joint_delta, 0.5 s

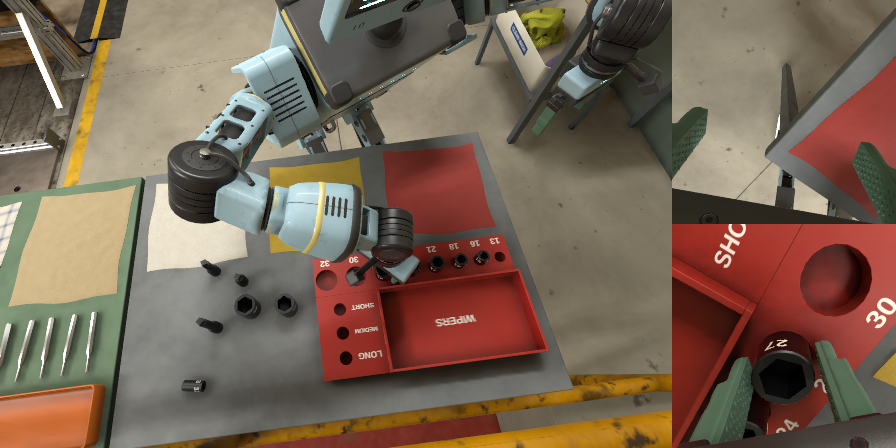R joints -19 138 49 108 -68 68 -56, 512 -240 44, 1 1 -100, -95 -31 -1, 47. L joints 155 46 -95 104 -65 101 -120, 477 222 202, 0 0 -100, 0 -100 0, 110. Torso joints 276. Base. Camera 655 -416 775, -37 18 -91, 55 84 -6

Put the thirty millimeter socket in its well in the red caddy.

R552491516486546557474500 B500500500
